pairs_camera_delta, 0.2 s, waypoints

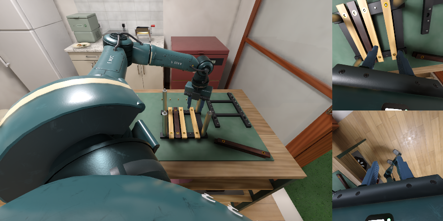R 513 330 9, -1 73 68, -24 66 -71, 46. L 139 -15 636, 0 73 68, 91 28 -30, 46. Base. Head 57 43. Camera 569, 0 -73 -68

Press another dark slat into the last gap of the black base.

R: position x=+0 y=+0 z=+0 | L: position x=+56 y=+10 z=-16 rotation rx=+0.1 ry=+13.5 rz=+12.6 | base forward=+0 left=+0 turn_left=+0.0 | head pan=-0.1 tilt=+0.0
